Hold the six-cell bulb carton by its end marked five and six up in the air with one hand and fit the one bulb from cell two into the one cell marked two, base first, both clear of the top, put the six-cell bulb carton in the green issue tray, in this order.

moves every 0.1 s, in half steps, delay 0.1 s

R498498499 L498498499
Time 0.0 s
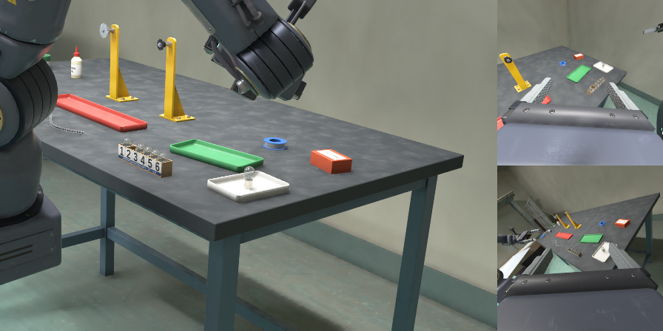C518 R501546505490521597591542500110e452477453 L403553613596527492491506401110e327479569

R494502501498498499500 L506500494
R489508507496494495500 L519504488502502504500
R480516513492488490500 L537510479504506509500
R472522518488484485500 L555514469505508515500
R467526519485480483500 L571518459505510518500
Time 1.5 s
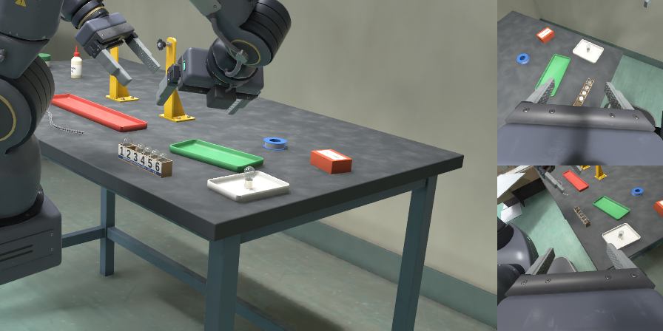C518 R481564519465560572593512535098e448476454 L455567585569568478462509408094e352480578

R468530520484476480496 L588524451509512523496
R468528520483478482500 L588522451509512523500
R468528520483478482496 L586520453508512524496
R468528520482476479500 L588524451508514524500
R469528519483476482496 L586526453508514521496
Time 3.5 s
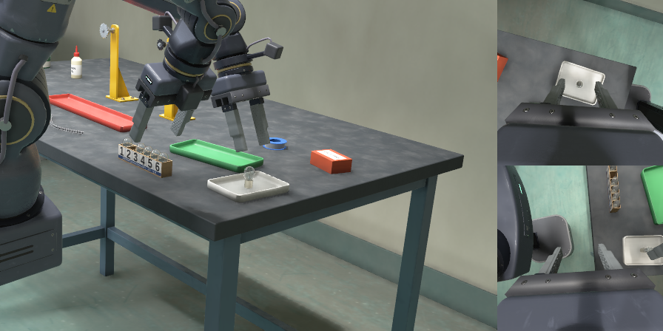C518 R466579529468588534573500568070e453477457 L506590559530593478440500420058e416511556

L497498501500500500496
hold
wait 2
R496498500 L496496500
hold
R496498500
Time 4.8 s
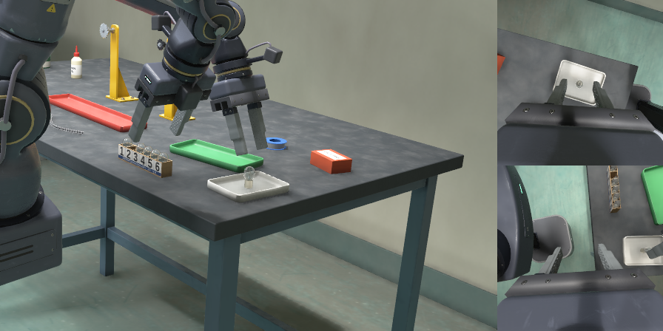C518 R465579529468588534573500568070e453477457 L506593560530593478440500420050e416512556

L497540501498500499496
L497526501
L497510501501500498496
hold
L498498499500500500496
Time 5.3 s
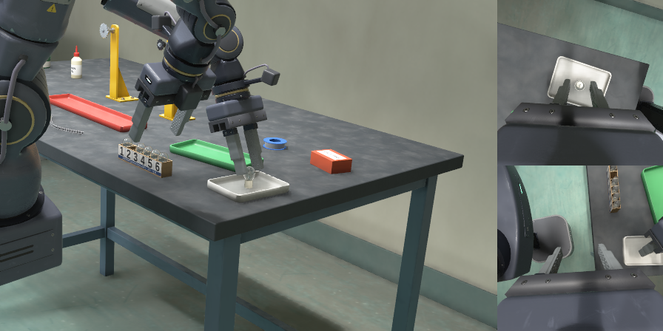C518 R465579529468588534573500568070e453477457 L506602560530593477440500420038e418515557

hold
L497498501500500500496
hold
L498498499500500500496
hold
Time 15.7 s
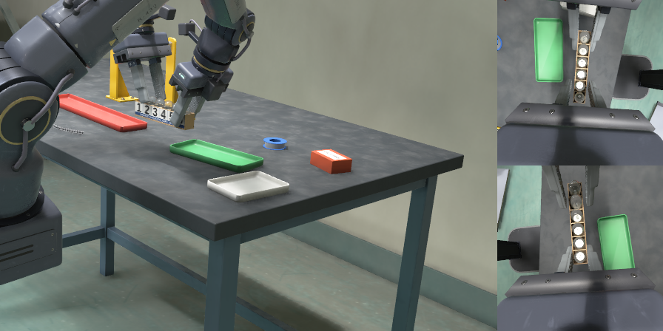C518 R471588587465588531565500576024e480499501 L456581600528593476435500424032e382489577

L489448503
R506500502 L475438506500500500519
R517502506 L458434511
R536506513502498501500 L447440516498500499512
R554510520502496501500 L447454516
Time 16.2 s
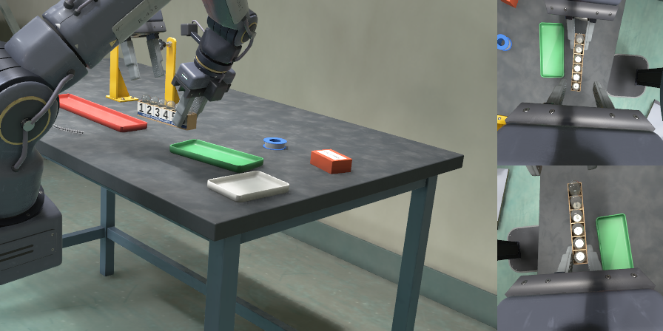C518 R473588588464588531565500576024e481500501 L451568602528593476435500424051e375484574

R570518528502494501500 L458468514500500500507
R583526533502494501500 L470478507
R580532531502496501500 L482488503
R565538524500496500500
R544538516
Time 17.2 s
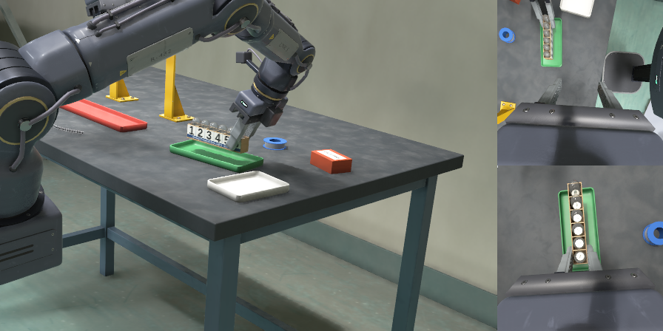C518 R498601598462588529561500579024e489522514 L442560605529593476435500424070e366481573

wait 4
R498496499 L499498497
hold
hold
hold
R499508497
R499520497501498498500
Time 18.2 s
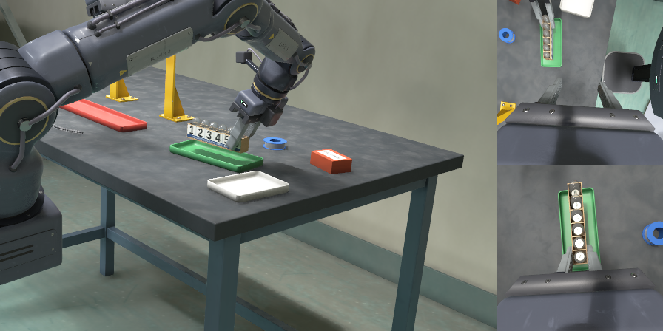C518 R498601598462588529561500579024e489522514 L442560605529593476435500424070e366481573

R499526497
R498524499
R498518499498500499500
R498514499
R498506499
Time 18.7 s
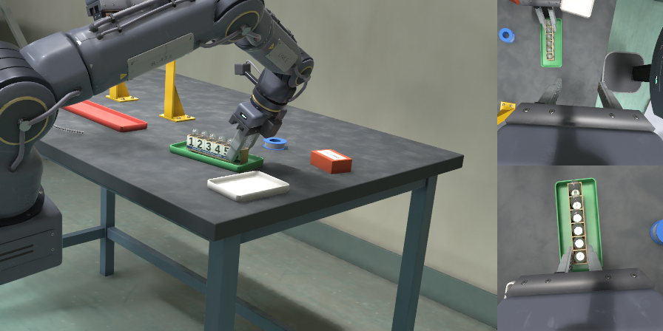C518 R498607598462588528560500580024e490525515 L442560605529593476435500424070e366481573

hold
hold
hold
R498498499500500500515
hold
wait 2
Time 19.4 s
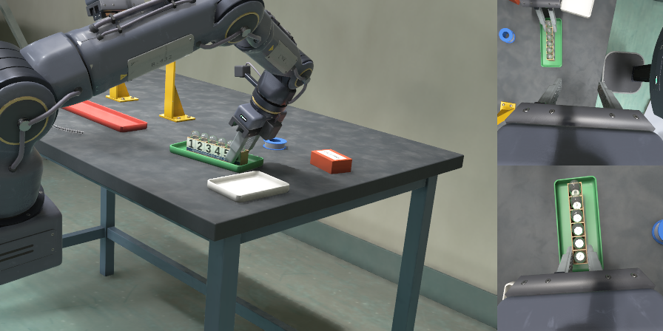C518 R498608598462588528560500580025e490525516 L442560605529593476435500424070e366481573

hold
hold
R498496499
R499486497
R502470497e503494492
R506450494
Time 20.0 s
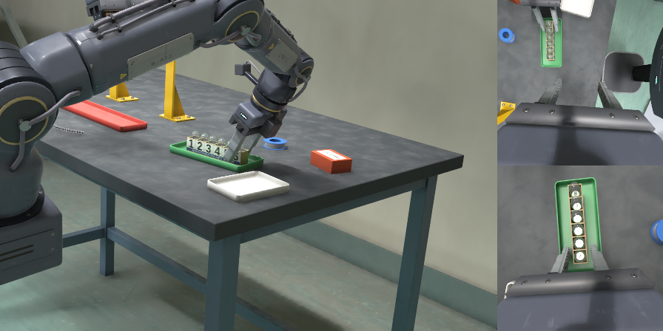C518 R498606598462588528560500580039e490525515 L442560605529593476435500424070e366481573

R510436492500500500512
R514420485
R519414481500500500527
R522418481
R518434483500500500529
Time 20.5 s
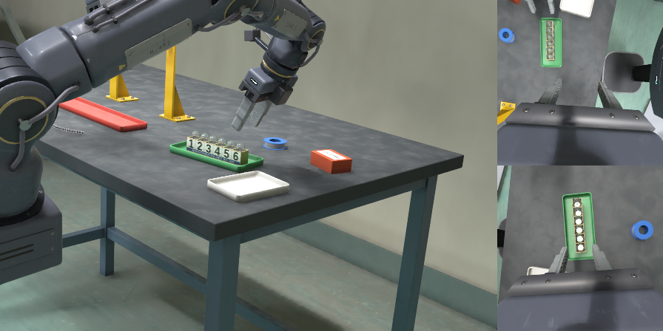C518 R502587595462588529560500580053e489517511 L442560605529593476435500424070e366481573

R513452487 L498500499
R508468491
R502484494
hold
hold
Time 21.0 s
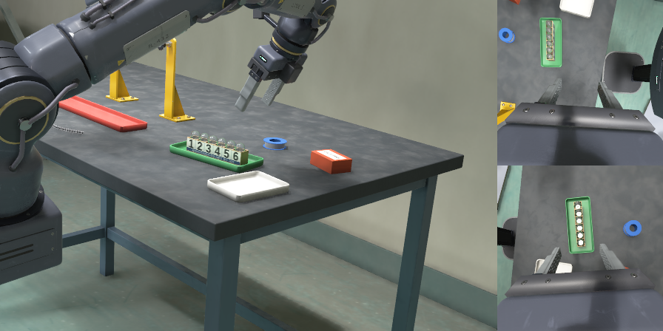C518 R505578593462588528560500580075e488514509 L442561605529593476435500424070e367481573

hold
hold
hold
hold
hold
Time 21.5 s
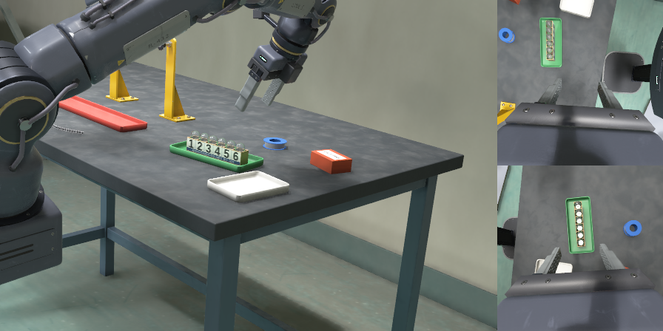C518 R505579593462588528560500580075e488514509 L442561605529593476435500424070e367481573

hold
hold
hold
hold
hold
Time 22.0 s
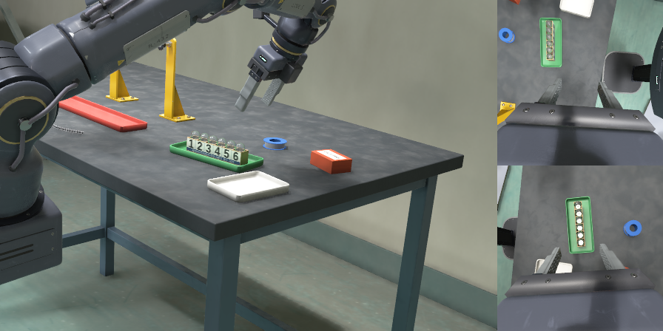C518 R505579593462588528560500580075e488514509 L442561605529593476435500424070e367481573

done
